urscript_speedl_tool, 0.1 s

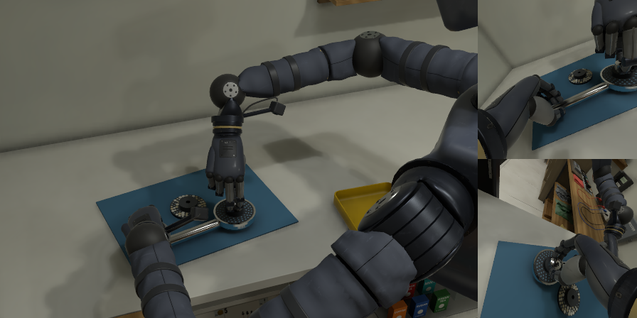R -5 865 1056, 0 100 1, -1 1 -100, 22, tips 14 28 124, 24 66 125, 6 66 125, -10 41 59, -21 39 54. L -146 900 972, 19 91 38, 45 26 -85, 12, tips 16 -32 124, 22 -58 125, 5 -60 124, -12 -59 121, -28 -56 109. Base. Camera 926, 0 58 81, 100 0 0

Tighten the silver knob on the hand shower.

speedl(in_tool([0.004, 0.009, 0.010, 0.00, 0.00, 2.00]), a=5) # right
rq_move(238) # right
set_thumb([-0.002, 0.029, 0.000]) # right
set_index([0.002, -0.015, -0.001]) # right
set_middle([0.000, -0.020, 0.001]) # right
set_ring([0.000, 0.000, 0.000]) # right
set_little([0.000, 0.000, 0.000]) # right
speedl(in_tool([0.000, 0.000, 0.000, 0.00, 0.00, 0.00]), a=5) # left
rq_move(255) # left
set_thumb([0.000, 0.000, 0.000]) # left
set_index([0.000, 0.000, 0.000]) # left
set_middle([0.000, 0.000, 0.000]) # left
set_ring([0.000, 0.000, 0.000]) # left
set_little([0.000, 0.000, 0.000]) # left
set_base([0.000, 0.000, 0.00])
